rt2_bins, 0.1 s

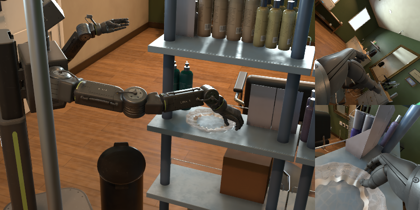R 736 -445 869, 24 25 -94, 82 -57 6, 24, tips 13 20 104, 18 57 105, 3 56 105, -10 57 102, -24 56 92. L 496 254 1143, 71 -69 15, -69 -72 -4, 81, tips 13 10 103, 18 -89 104, 3 -89 105, -11 -90 102, -24 -88 86. Camera -182 -1747 1716, 36 82 -44, 92 -39 2

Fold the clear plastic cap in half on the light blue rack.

0 128 128 128 128 128 128 199 128 129 128 128 127 128 128 127 128 128 127 128 128 127 128 128 128 128 128 128 128 0 128 128 128 128 128 128 128 128 128 128 128 128 128 128 128
